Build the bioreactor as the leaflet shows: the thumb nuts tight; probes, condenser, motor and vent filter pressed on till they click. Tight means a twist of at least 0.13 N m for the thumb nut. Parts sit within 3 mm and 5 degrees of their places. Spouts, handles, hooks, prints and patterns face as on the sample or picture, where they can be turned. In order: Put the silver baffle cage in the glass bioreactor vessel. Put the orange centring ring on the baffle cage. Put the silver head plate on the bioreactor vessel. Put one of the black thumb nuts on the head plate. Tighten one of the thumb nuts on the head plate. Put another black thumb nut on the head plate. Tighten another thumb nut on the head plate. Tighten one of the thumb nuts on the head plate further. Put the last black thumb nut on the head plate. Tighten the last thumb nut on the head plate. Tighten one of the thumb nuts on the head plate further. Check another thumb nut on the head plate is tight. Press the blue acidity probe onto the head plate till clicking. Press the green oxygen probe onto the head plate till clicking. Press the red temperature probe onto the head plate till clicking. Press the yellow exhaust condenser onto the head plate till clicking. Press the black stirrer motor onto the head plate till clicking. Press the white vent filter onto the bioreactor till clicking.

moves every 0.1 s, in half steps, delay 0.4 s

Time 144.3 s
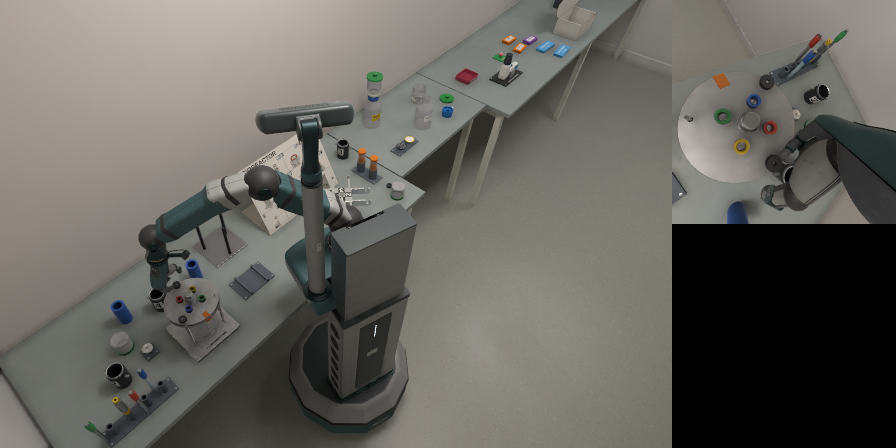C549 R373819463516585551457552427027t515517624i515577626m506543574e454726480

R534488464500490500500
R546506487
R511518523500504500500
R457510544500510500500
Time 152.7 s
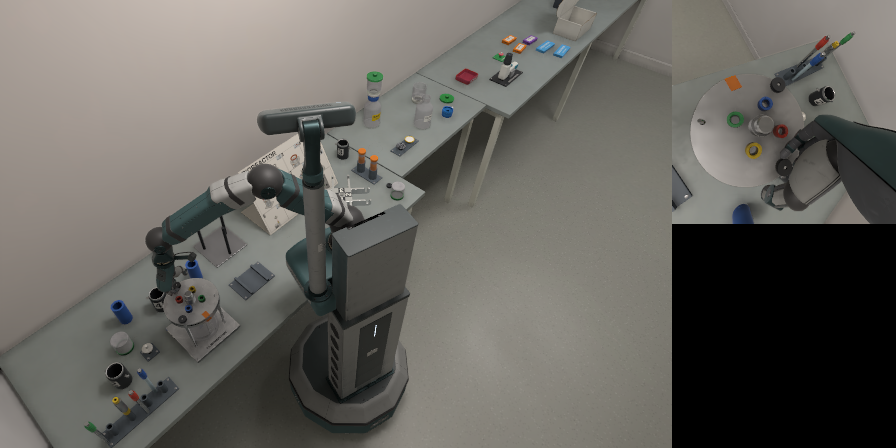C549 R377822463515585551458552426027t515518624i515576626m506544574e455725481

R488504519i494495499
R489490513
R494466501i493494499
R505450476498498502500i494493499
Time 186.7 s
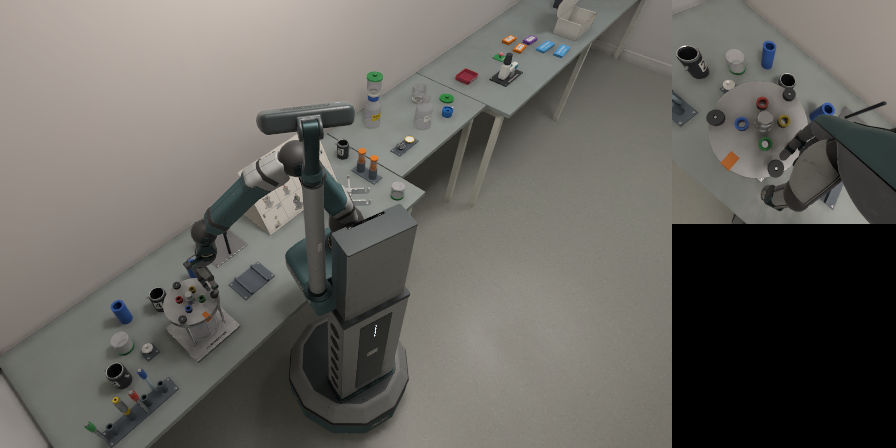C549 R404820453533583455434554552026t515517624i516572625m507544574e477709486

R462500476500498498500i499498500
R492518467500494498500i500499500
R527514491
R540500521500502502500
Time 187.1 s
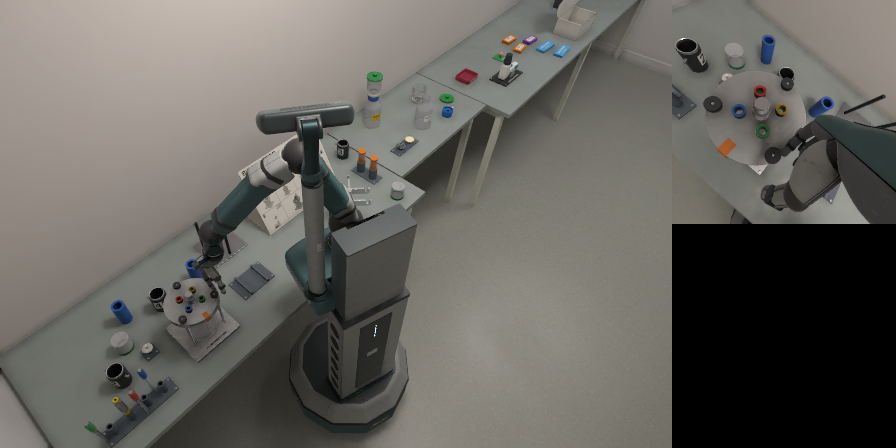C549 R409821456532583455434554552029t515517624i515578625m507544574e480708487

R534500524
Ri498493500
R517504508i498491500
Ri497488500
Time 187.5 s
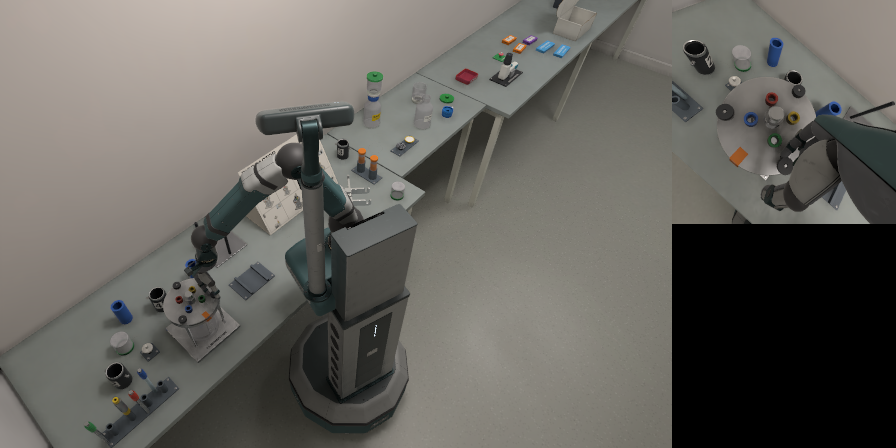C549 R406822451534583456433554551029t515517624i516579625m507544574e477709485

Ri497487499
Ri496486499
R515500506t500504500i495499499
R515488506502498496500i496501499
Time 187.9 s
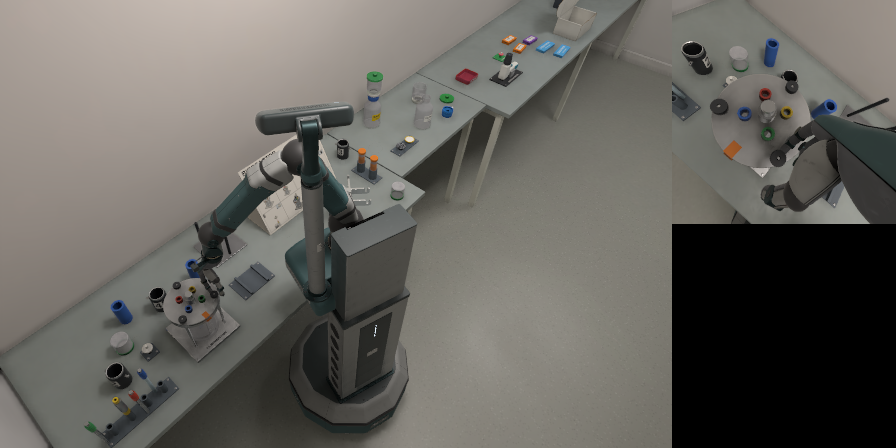C549 R408821454532584455432553551031t515517624i519584626m507544574e480708486

R516476504502492500500i497502499
R508474503501482506500t500503500
R500478500503474510500
R498482498503468512500t500499500i500499500
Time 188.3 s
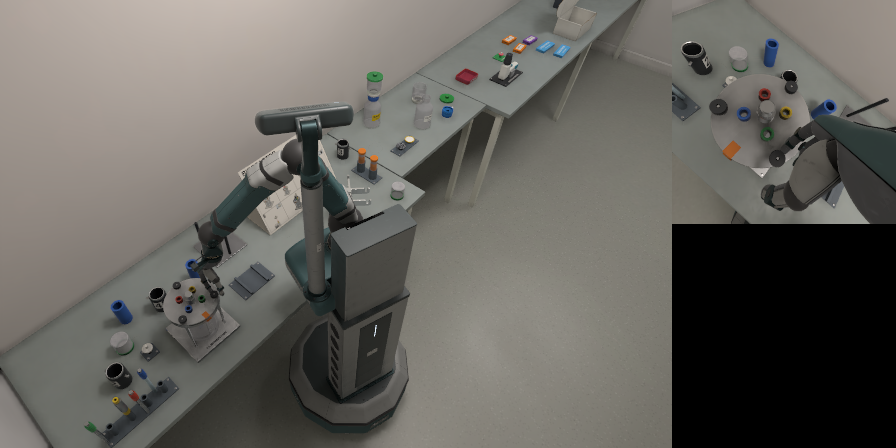C549 R409821454532584456432553551030t515519624i517585626m507544574e481708486

R500482498505466513500t500502500i500494501m500500499
R502482498504466515500i500492500m499500500
R500480496504466515500i500488500
R500480496506466515500t500501500i500498500
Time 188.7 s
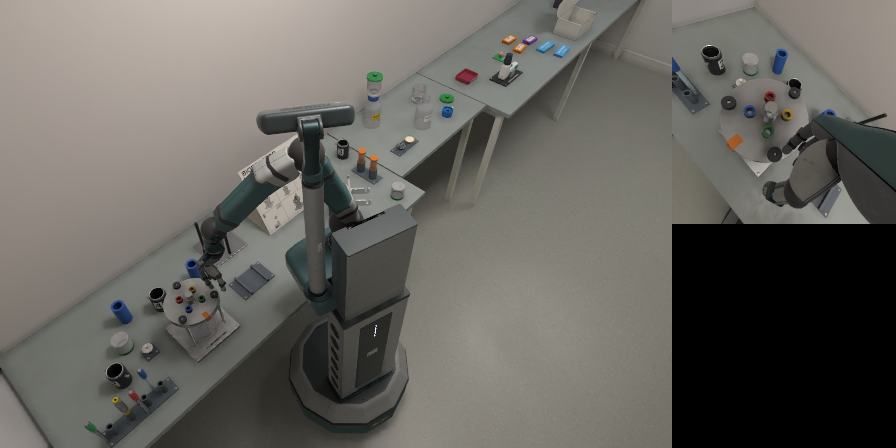C549 R410817455534585460424550543027t515522624i515585625m507544574e485706488

R500480498506466515500t501507499i501494500m500500499
R500482498506468515500t500500501i500495500m501500500
R498482496506468515500t500499500i500495500
R498482496508466517500t499500500i500497500m500500501
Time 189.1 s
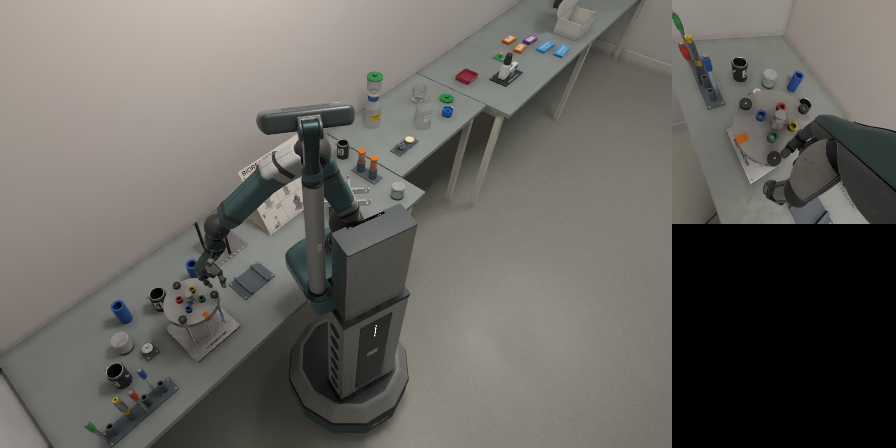C549 R410813454533590472411540523022t515523624i515577625m506544574e489705489

R496486496508466517500t500498500i500499500
R496496496508468517500
R494508497510468515500
R496514498510468515500t500499500
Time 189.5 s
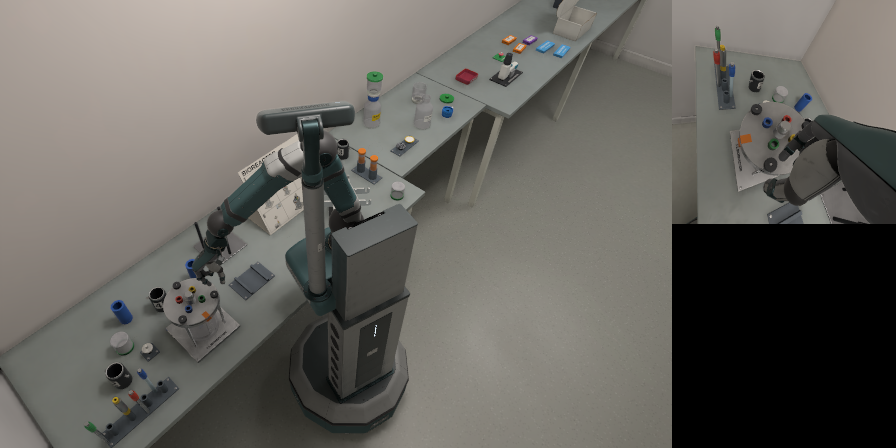C549 R409809454527595485404528499018t515525624i515571625m507543574e493703490

R496516498510470517500
R498516498510470517500
R500518498512470517500
R500518498512470517500
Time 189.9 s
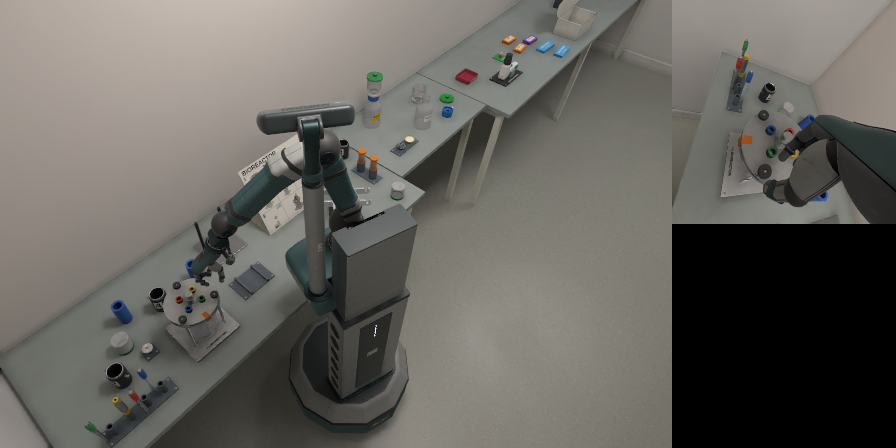C549 R408809454518598498404517477018t515524624i516570625m506543574e495703490

R500516496512470517500
R502516496514470518500
R502518498514470520500
R502518498514472520500
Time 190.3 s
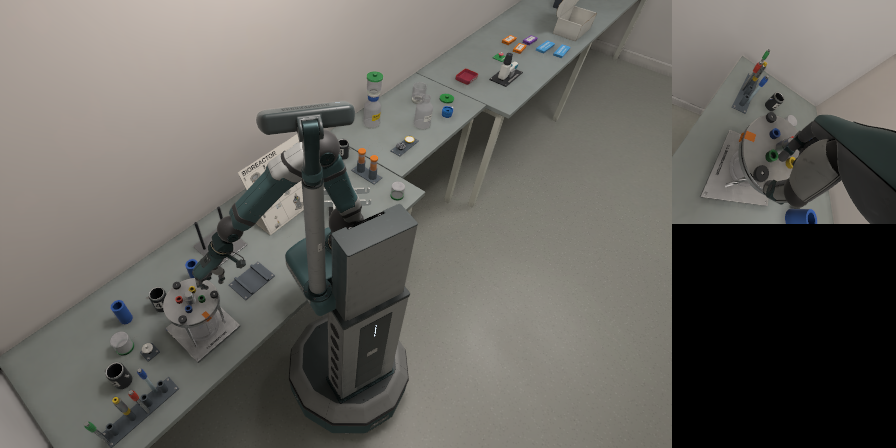C549 R407812454506600508409508459019t515523624i516570625m506543574e494703490

R500518498514472520500
R502518498516472518500
R502520498516472520500
R502520498516474520500
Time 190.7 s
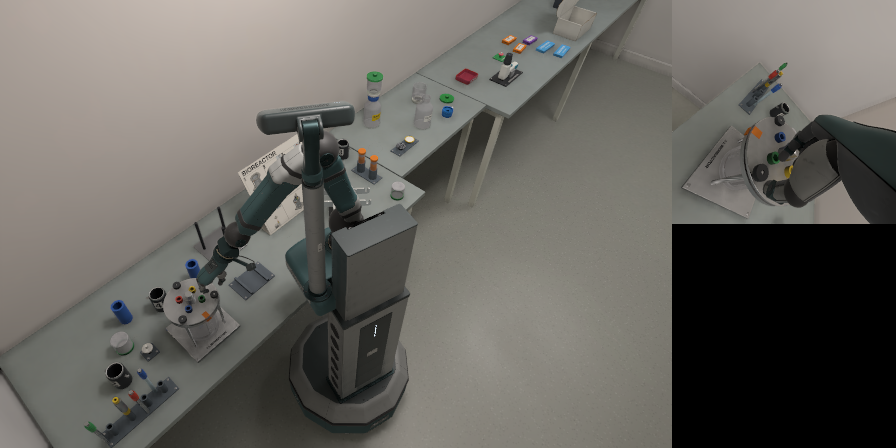C549 R407816454487598518421501439019t515523624i516570625m506543574e494703489

R502518498516474520500
R502518498518474520500
R502522500516478518500
R502524500511486513500
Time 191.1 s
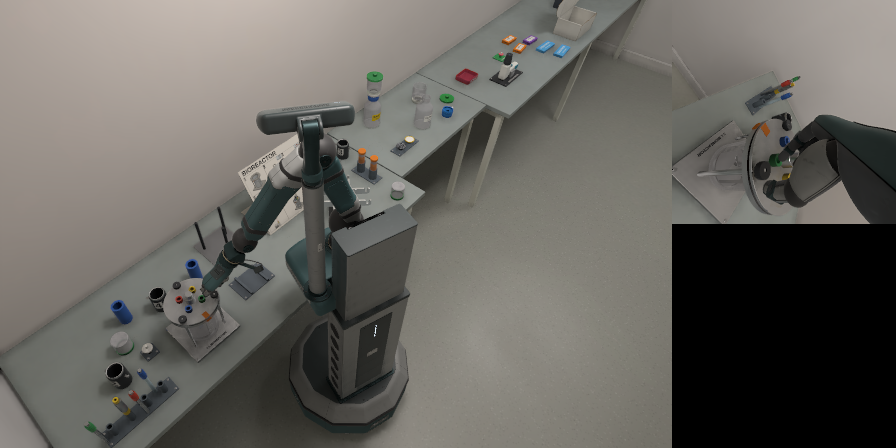C549 R406819454472593524433499425019t515523624i516570625m506543574e492704488

R502524500505492509500
hold
hold
R502500500
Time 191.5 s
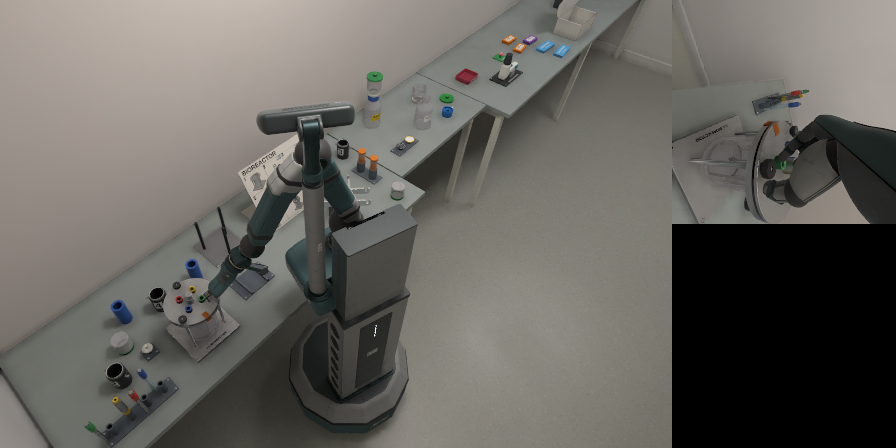C549 R406824454453584528449500414019t515523624i516570625m506543574e489705486

hold
Rt500505500i500495500
R498502500
R498502498
Rt500504500i500495500
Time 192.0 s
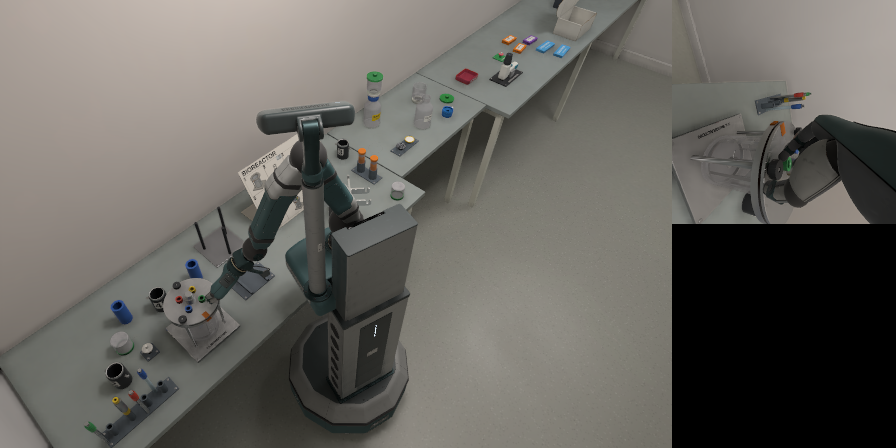C549 R406826454450582528451500413019t515523624i516570625m506543574e486706485

Rt500504500i500495500
Rt500499500i500495500
R500500500500502498500t501509497i501490497m500500499
R498498502495508489500t502525491i504476490m500500497
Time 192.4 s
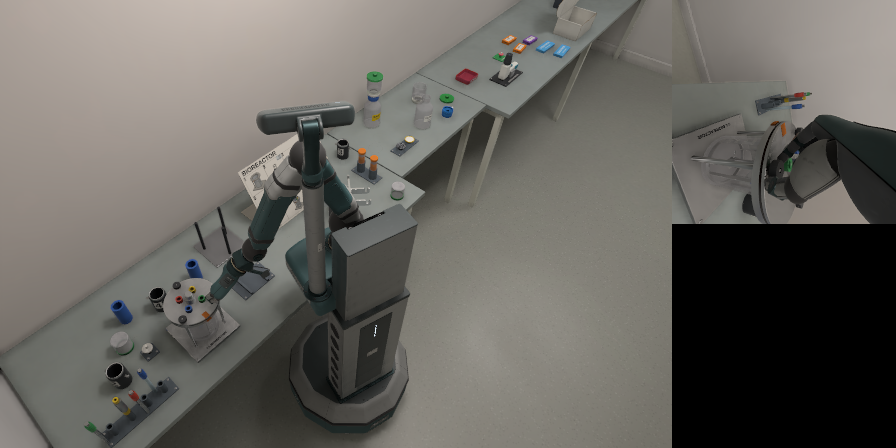C549 R406826454450582528451500413012t515528624i516566625m506543574e485706485

R496498502492516485500t504538483i507465481
R496498502488518483500t505538482i507464480m500500497
R498496502488520483500t505539481i506464480m500500497
R496496504486522482500i507465481m500500497
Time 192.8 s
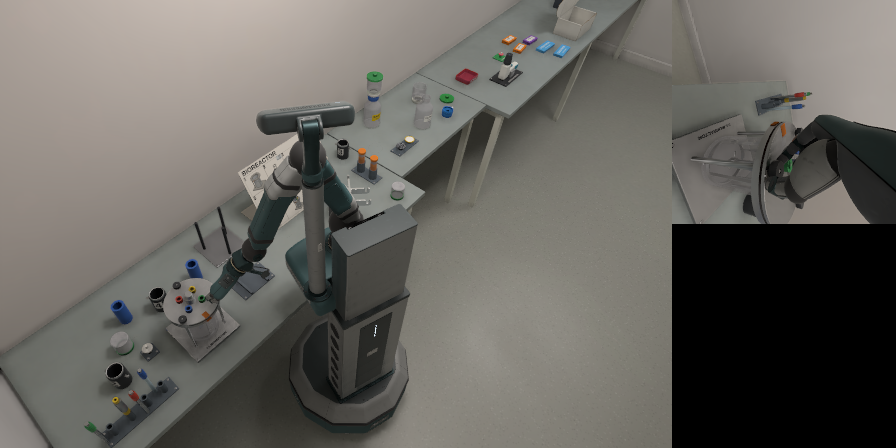C549 R406827454452583528451500413009t515529624i516563626m506543574e485706485

R496496504486524482500t508540481m500500497
R496496504486526484500m500500497
R495496506484526484500
R495496506483528486500t511540480m500500497
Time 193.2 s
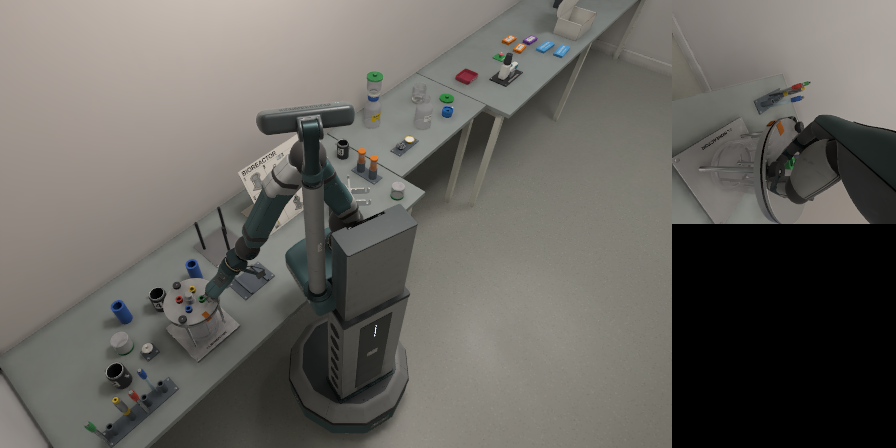C549 R405827454466590526439500421008t513530624i516561625m506544570e486706485

R495498508483528486500
R495498508483530486500t513540480m500500497
R495498508481532488500
R497498508481532490500
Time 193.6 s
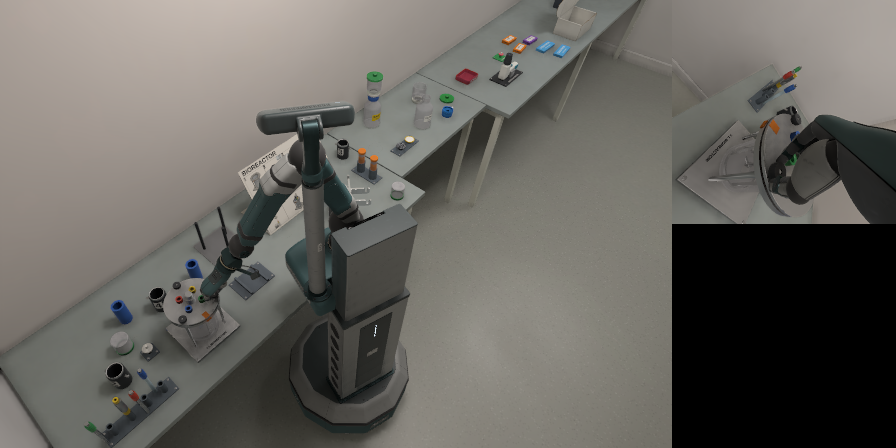C549 R405826453482596520425500433008t510530624i516561625m506544567e485706485

R497498508481532490500t514540481m500501499
R497498510481532492500
R499498510479534492500
R499498510479534494500t517540480
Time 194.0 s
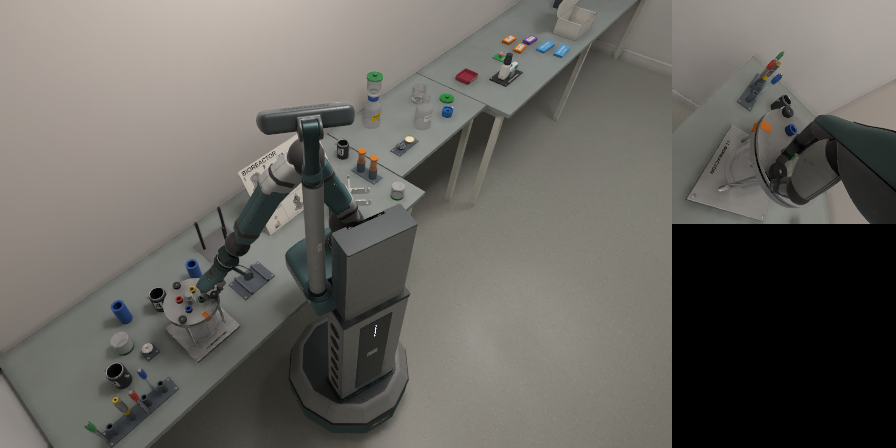C549 R405826453494599510413500451007t509530624i516561625m506544563e484706486

R499500512478532496500
R499500512478532496500
R501500512478530498500
R501500512478530500500
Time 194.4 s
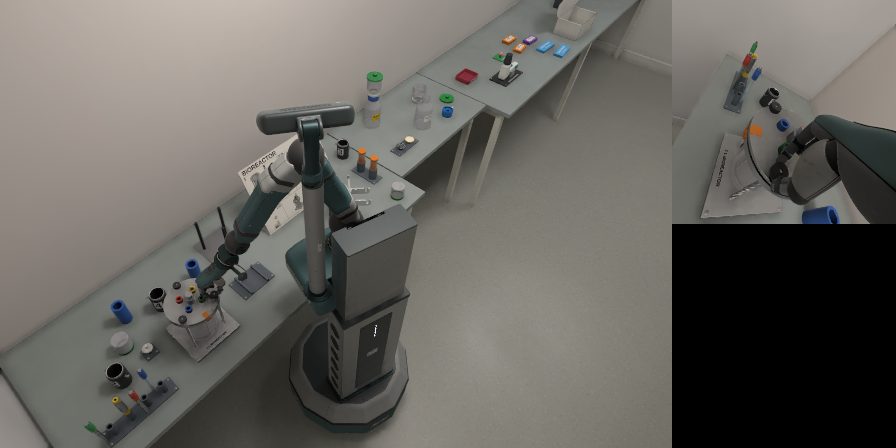C549 R405826453501600497405500470008t508530624i517561625m506545563e484706486

R501500512478530500500t518539480
R503500512478528500500
R503500512478526502500
R503502512477526504500
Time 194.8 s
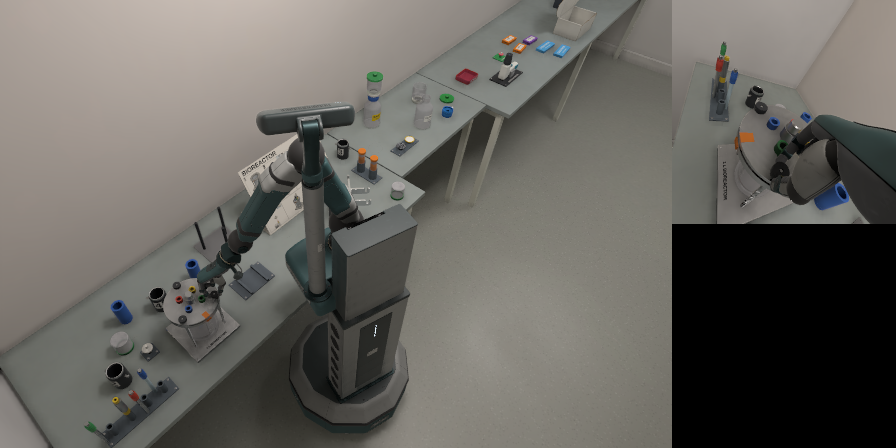C549 R405826454501598479400500494007t509531623i517561625m506545563e484706487

R503502512477524506500
R503502510479522506500t519539480
R503502506481518504500
R503500506490512503500
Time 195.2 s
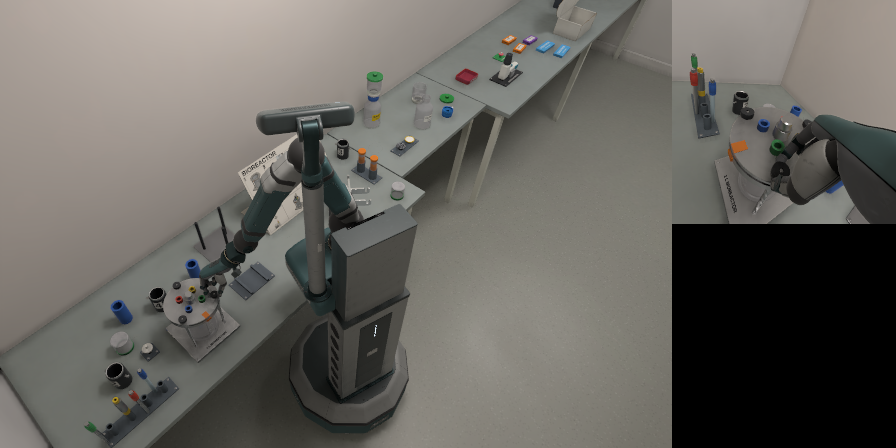C549 R405826454495593464401500514007t509532623i517562625m506545563e484706487

R501500506
Rt520538480
hold
Rt514526490i503475490
